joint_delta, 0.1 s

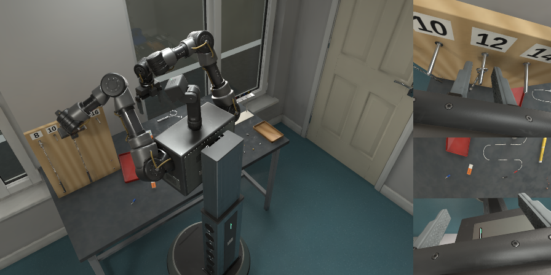R joints 158 0 -100 99 -60 65 -158, 315 30 531, 0 0 -100, 0 -100 0, 110. L joints 143 -14 123 119 68 -5 -20, 572 348 423, 69 -15 -71, -21 -98 0, 32. Torso joints 758. Base. Camera -743 765 1465, 51 -54 -68, -74 -67 -2

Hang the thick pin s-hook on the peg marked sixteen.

R489510504512491487537460 L509499494502503511499500
